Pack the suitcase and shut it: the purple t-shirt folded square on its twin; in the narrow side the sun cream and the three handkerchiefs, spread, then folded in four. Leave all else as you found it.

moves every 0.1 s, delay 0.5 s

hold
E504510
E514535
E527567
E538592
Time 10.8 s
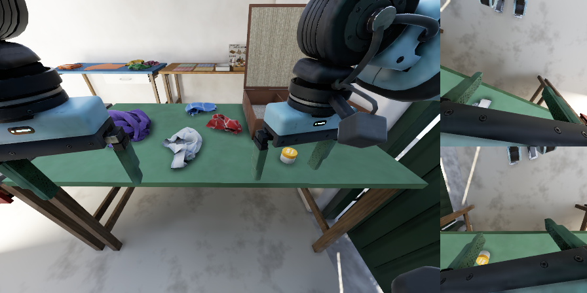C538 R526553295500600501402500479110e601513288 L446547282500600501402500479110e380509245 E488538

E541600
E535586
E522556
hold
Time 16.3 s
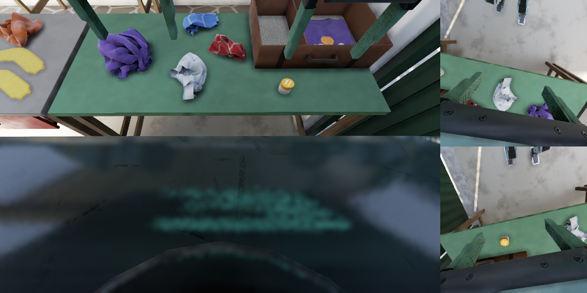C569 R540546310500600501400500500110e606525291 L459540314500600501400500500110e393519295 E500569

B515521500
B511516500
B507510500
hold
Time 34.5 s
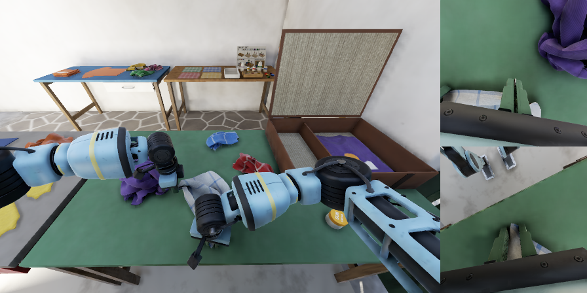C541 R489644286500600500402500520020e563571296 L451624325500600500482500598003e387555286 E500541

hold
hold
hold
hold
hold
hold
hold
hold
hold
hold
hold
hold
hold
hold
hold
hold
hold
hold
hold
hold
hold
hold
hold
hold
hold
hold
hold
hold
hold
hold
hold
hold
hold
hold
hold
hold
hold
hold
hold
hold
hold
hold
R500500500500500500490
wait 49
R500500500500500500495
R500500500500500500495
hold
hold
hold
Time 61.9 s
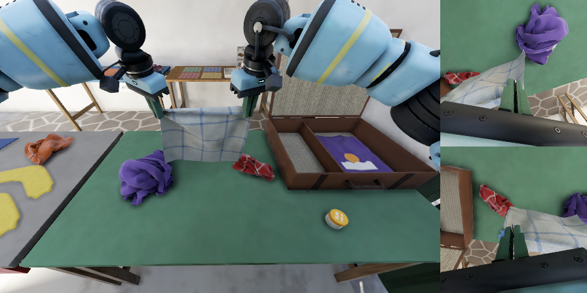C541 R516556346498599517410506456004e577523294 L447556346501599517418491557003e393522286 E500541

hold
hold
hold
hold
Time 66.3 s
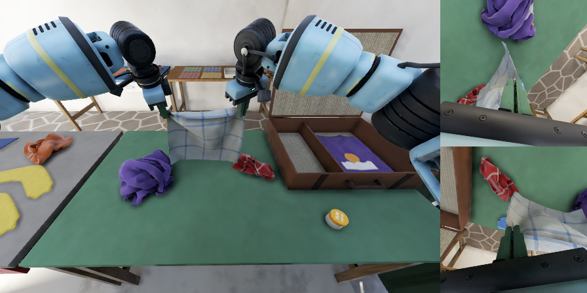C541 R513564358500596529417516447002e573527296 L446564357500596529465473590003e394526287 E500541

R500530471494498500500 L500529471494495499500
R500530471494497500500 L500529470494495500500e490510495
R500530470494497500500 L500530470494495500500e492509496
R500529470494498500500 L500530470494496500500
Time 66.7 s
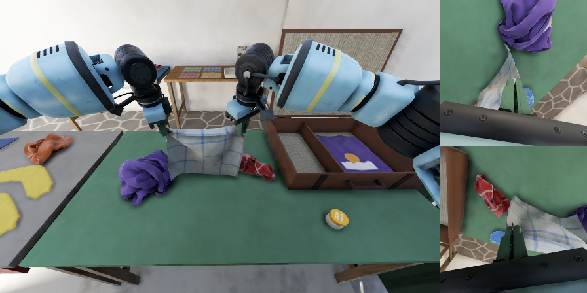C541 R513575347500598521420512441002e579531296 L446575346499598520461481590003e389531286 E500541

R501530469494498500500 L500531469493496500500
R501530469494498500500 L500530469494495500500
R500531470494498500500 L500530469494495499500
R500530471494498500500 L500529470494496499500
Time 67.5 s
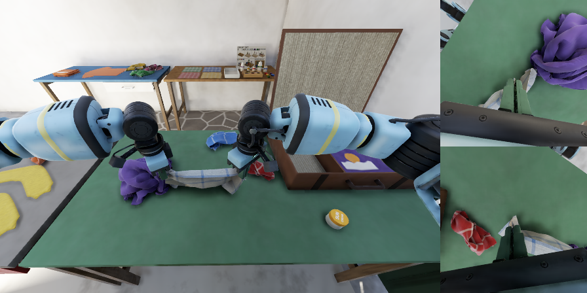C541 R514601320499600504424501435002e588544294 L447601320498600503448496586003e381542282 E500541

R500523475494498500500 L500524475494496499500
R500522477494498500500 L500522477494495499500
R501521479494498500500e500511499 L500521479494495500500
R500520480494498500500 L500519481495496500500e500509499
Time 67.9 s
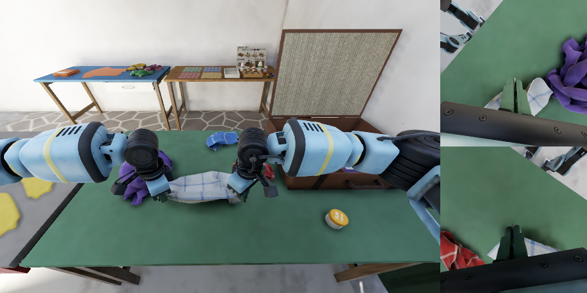C541 R514614308500600495427496432002e589552294 L447614307498600494442504582003e379548280 E500541

R500519481494499500500 L500518481494497501500
R500517482494500500500 L500517481494497501500
R501517482494500500500 L500518481494497501500
R500516484494500500500 L500516483495498500500
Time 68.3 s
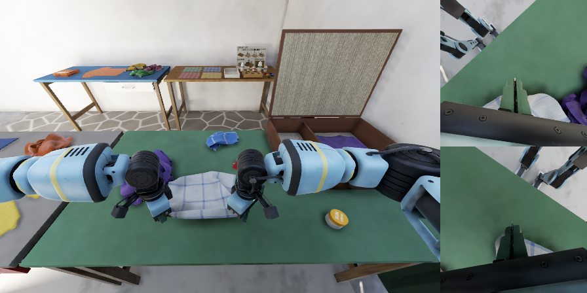C541 R514624298500599487429491431002e589559293 L447624298500599486438511578003e377554278 E500541

R500514486495500500500 L500514486494497500500
R500511488495500500500 L500511489494497501500
R500508491495500500500 L500508492495498501500
R500505496496500500500 L500504495497499500500
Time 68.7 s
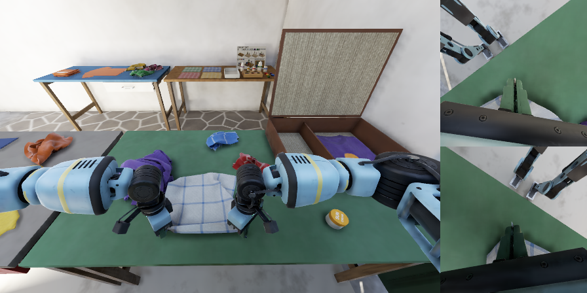C541 R514633288500597477430484430002e589564292 L447633288500597477433517572003e377558278 E500541

hold
R500500500 L500500500
hold
hold
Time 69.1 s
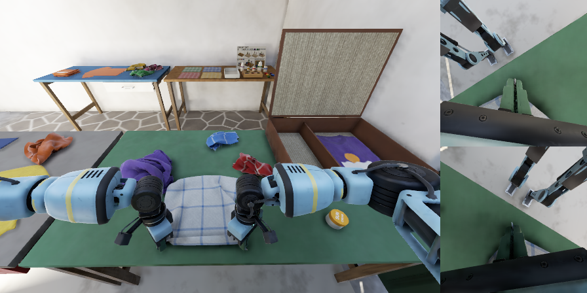C541 R514638283500595470430479432002e588569291 L447639282500595469430522568003e378563277 E500541

hold
hold
hold
hold
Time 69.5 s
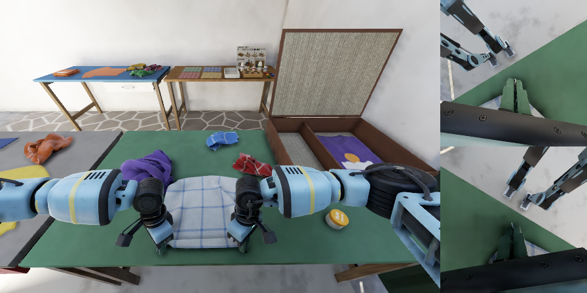C541 R514640281500594466430476433002e588570290 L447640280500594466429524566003e378563277 E500541

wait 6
R501501499500500500518 L499501499500500500518
R502502498500500500530 L498502498500500500530
R503501497 L497502496
R503500496500500500527 L497500496500500500522
R503500496 L497500497
R504498497501500500500 L496498498501499501500
R506489500505502499500 L493489499505497501500
R509478502509505499500 L491478501509496501500
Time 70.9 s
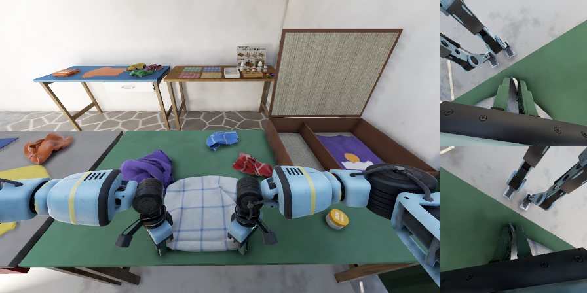C541 R514641280500594466430476433018e588570290 L447641280500594466429524566024e378564277 E500541

R510468502511506499500 L489468503511495501500e483478487
R511464503511506498500 L488464505511494502500e483476486
R510466509508506498500 L489466509508495502500e487480488
R509471515505507499500 L491471515505496501500e491484492
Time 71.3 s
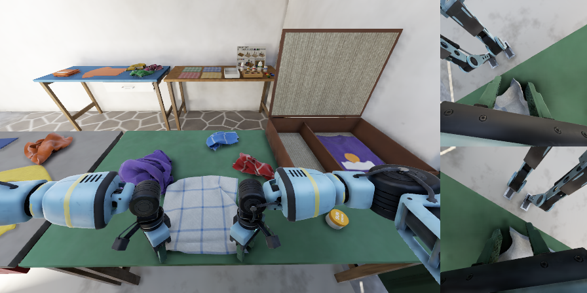C541 R516641279500594466430476433045e590570289 L445641278500594466429524566046e376563276 E500541

R510474523503507499500 L491474523503496500500e495485495
R510473530503507499500 L491473531503496500500
R510473537504508499500 L492473537504497501500
R510475541504508499500 L492476541504496501500
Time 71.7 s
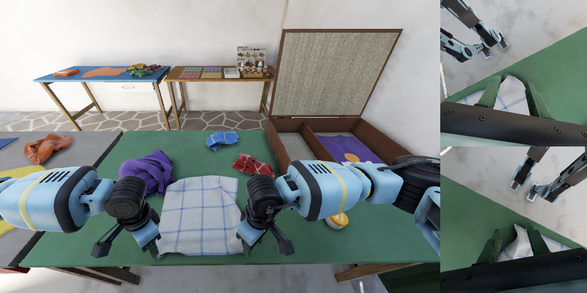C541 R520628280500598481424488436045e596561289 L441628280500598481423512563046e369555270 E500541

R510477544504507500500 L493477543504496501500
R509479544504507500500e499485501 L494479544504497500500
R508481542504508499500 L494481542504497500500
R506484539504508499500 L495484539504496501500e509491510
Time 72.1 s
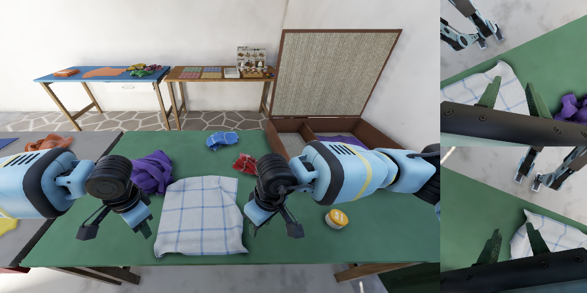C541 R524617288500599487419492443045e601553288 L437617287501599487420508559046e366549267 E500541

R505488533504507499500 L496488533504496501500e509491509
R504492526504507499500 L497492526504496500500
R502495515 L498496515
L500499505
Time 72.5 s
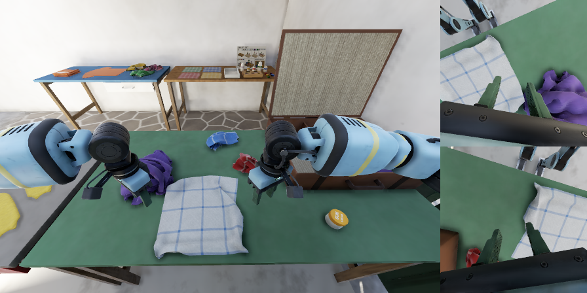C541 R528605308499600494412496453045e602547287 L433605307501600494416504555046e368544270 E500541

hold
hold
R498501502500508500500 L502500502500504500500
R496502505500515500500 L504501504500507500497
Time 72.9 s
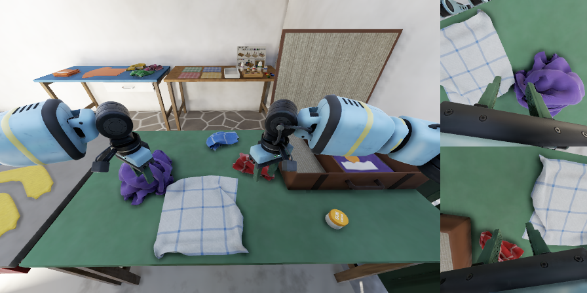C541 R531599323500600499407500464045e600543288 L431599322500600499413501550046e372542274 E500541

R494502507500517500500 L505502505500508500500
R494503507500518500497 L505503506500508500500
R493503507500518500500 L506504507500508500500
R493504507500517500500 L507505507500509500500
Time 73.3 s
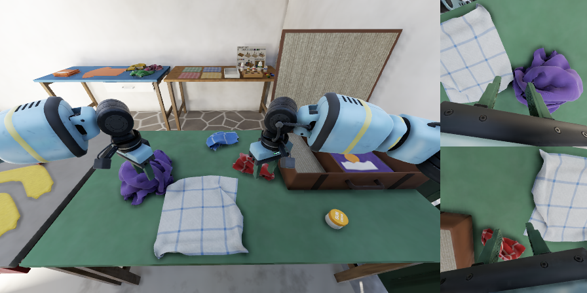C541 R531599324500600500406500465045e599543289 L431599323500600500413500549046e372542274 E500541

R493505508500517500500 L507505507500509500500
R493506508500518500500 L508506507500508500500
R492507508500518500500 L507507508501508500500
R492508509500517500500 L508507508501509500500
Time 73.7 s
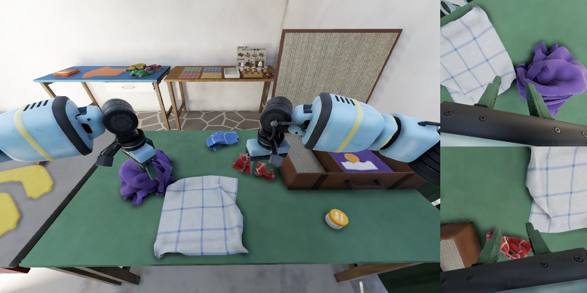C541 R529600327500600500401500489044e597544290 L433600326500600500419500559046e375542276 E500541

R492508509500517500497 L508508508500508500500
R492509509500517500500 L508509508500508500497
R493509509500517500500 L508510508500508500500
R492510509500518500500 L508510509500509500496
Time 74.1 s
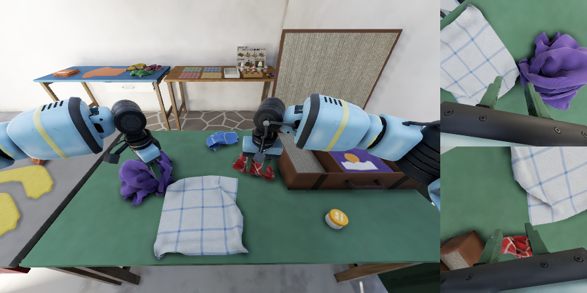C541 R526602330500600500401500516042e593545292 L436602329500600499427500569043e378543280 E500541

R492510509500518500500e489502504 L508510509500509500500
R492511509500517500500 L508511508500508500500e510502507
R492511509500517500500 L508511508500508500500
R492512508500517500497 L508511508500508500500
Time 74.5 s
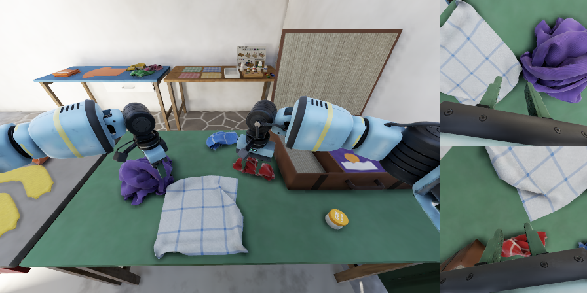C541 R522605334500600500409500541039e588547294 L440605332500600500437500578042e382545283 E500541

R493512508500517500500 L508513508500508499500
R493513508500517500500 L508513508501508499497
R494513508500518500500 L507513507501508500500
R494513507500518500500 L507513507500509500500
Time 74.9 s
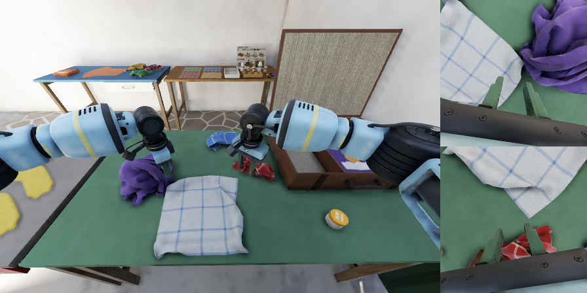C541 R519609337500600500421500561039e583548296 L443609336500600500447500584038e386547286 E500541

R494513507500517500500 L507514507500509500500
R494514506500517500497 L506514506500508500500
R496514505500517500497 L505514506500508500500
R496514505501517500500 L506514505500508500497
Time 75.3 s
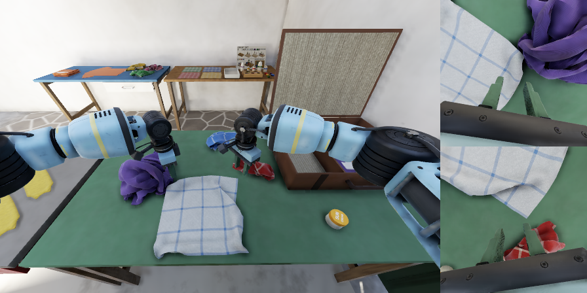C541 R516615342500600500442500582036e578552297 L446615340500600500459500591035e391549288 E500541

R497515504500518500500 L506515505501508500500
R498515503500518500500 L504514505501508500500
R498515503500517500500 L503515503500508500500
R498515502500516500500 L503515503500508500500e507505502
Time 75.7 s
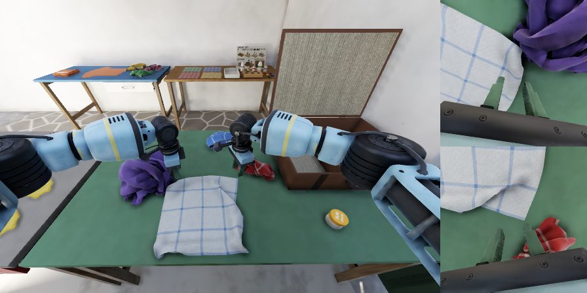C541 R513621344500600499466501594033e573555298 L449621343500600500471500596035e395553291 E500541

R499518501500510500500 L503518503e508506502
R500521501 L503521502
R500522501 L502522501
R500520500 L501520501
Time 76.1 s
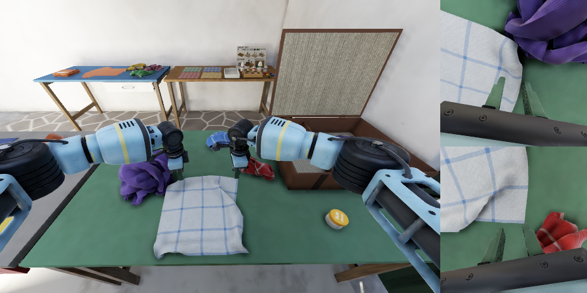C541 R512627346500600500493500600033e570559298 L451628345500600500483500599032e399556292 E500541

R500516500 L501516501
R500512500 L500511500
R500507500 L500507500
R500505500 L500504500
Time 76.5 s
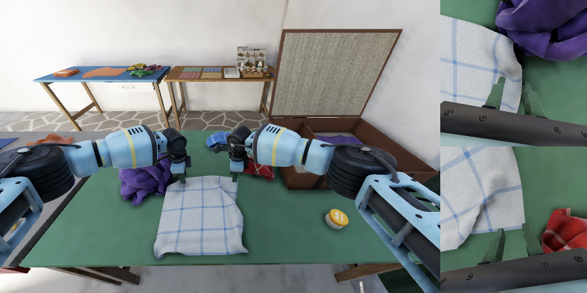C541 R511636347500600500508500600033e568563297 L453636346500600500490500600032e402560293 E500541

hold
R500502500500500500497 L500505500
hold
hold
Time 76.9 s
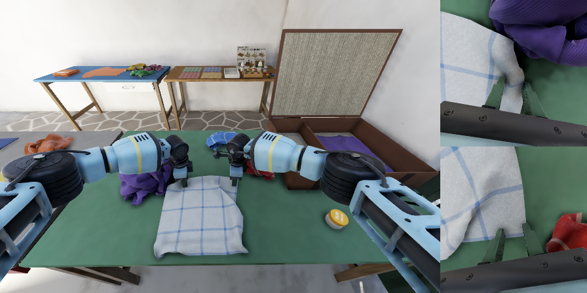C541 R511643347500600500508500600033e566567297 L453643347500600500490500600032e404564293 E500541

hold
hold
R500502501499500500495 L500505500499501499493
hold
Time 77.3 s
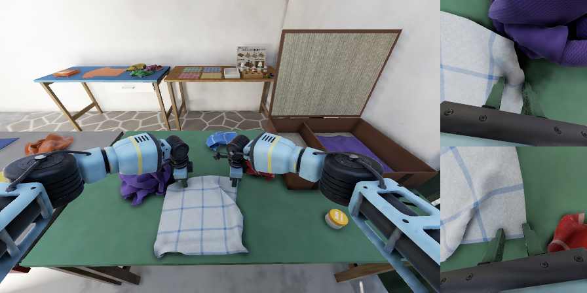C541 R511644348500600500508500600030e566568297 L453643347500600501490499600032e405564293 E500541

L500505499499500500500
R500502500
R500502500500500500493 L500505498499500500493
hold
hold
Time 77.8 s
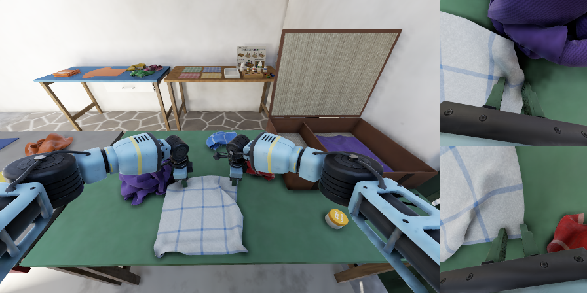C541 R511644348500600500508500600025e566568297 L453643347500600501491499600026e404564293 E500541

hold
R500502500500500500493 L500505499499500500493
hold
hold
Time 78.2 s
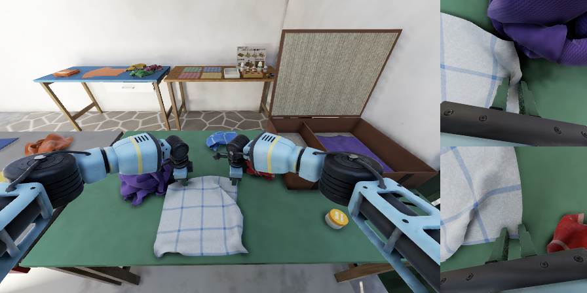C541 R511643348500600500508500600018e565567297 L453643347500600501490499600019e405564293 E500541

hold
R500502500499500500496 L499505498499500500496
hold
hold
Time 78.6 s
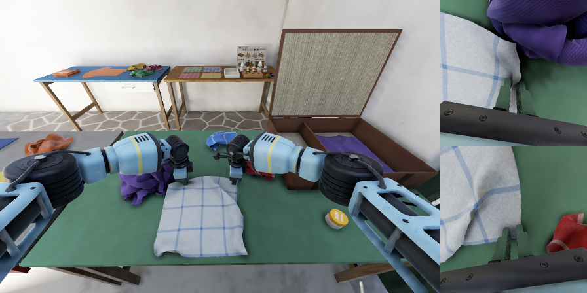C541 R511643348500600501508499600012e566567297 L453643347500600501490499600012e405564293 E500541

hold
R500502500500500500495
hold
hold
hold
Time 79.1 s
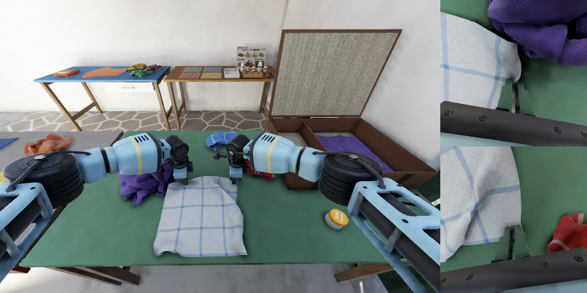C541 R511643348500600500508500600006e565567297 L453643347500600501490499600008e405564293 E500541

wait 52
R501496501 L500499500
R502490502 L500493501
R503483504 L502485502500500500495
R504480504 L503480502
R505478504 L503479502e500486502
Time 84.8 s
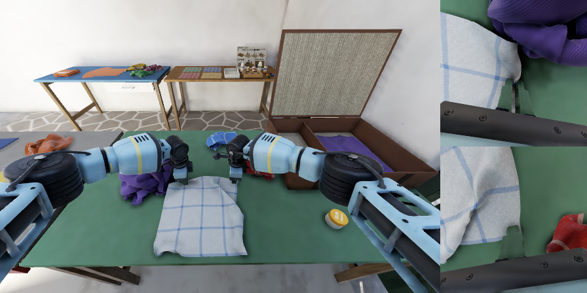C541 R511643348500600500508500600000e565567297 L453643347500600501490499600008e404564293 E500541

R505478502 L503478501
R506477501 L505477500
R506477500 L506476499
R507475499 L507475498
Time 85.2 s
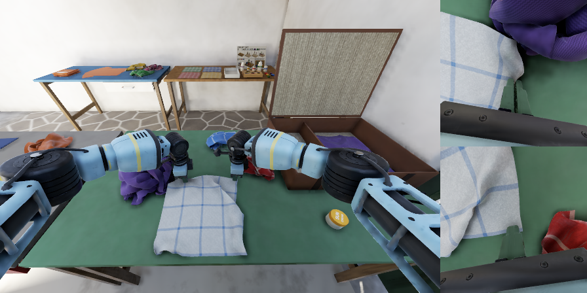C541 R512638348500600500508500600000e567565297 L454638347500600500490500600002e404563293 E500541

R507473498 L509474498
R508474497 L509475497
R508477497 L509476497
R507481497 L508480498e503487502
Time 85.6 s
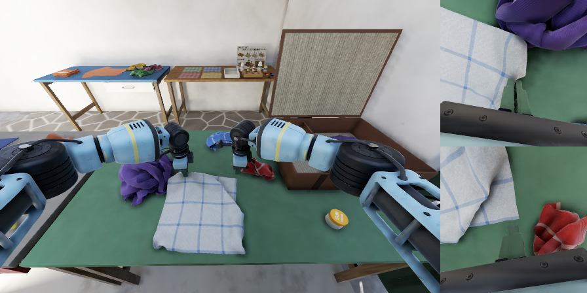C541 R515628350500600500508500600000e570560298 L456628348500600500490500600002e404557294 E500541

R504485498 L506485498
R502492499 L504492498
hold
hold
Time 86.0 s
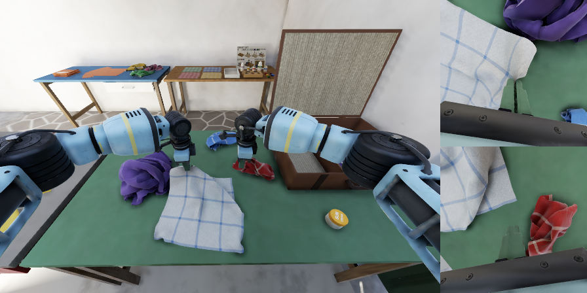C541 R518617349500600500508500600000e575554298 L459617347500600500490500600002e404552294 E500541

hold
R500500500
hold
hold
